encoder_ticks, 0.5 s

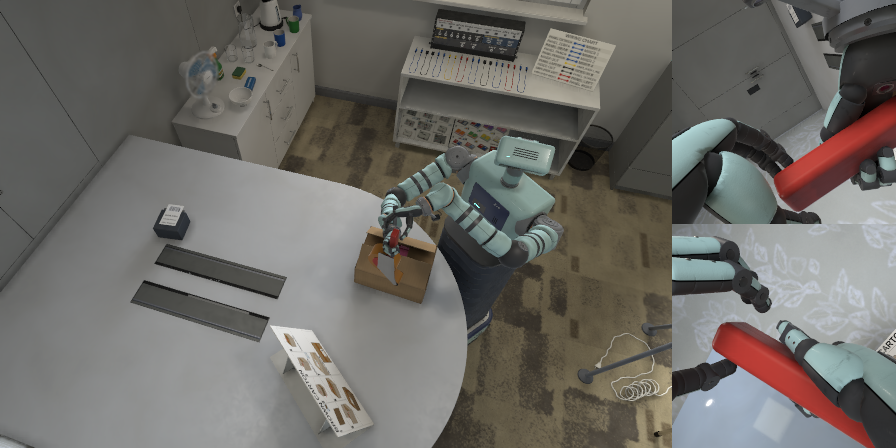R joints 64 21 -24 84 85 -19 86, 567 48 1508, -11 90 42, 99 10 5, 0, tips 56 80 66, 18 42 72, 4 40 64. L joints 114 36 -65 81 73 -86 13, 577 3 1559, 83 46 -31, -48 87 0, 42, tips 13 -12 104, 18 -66 105, 3 -67 105. Torso joints 433. Base. Camera 1157 573 2758, -31 -48 -82, -83 55 -2
2773,2289,1772,3002,3010,1830,3030,0,56,80,66,18,42,72,4,40,64,3350,2462,1305,2970,2878,1066,2193,42,13,-12,104,18,-66,105,3,-67,105,433,0,0,2048

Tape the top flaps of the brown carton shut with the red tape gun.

2752,2340,1794,3025,3141,1785,2939,0,54,80,67,18,40,67,4,39,60,3399,2455,1313,3055,2970,924,2387,66,13,2,104,18,-79,105,3,-81,105,433,0,0,2048
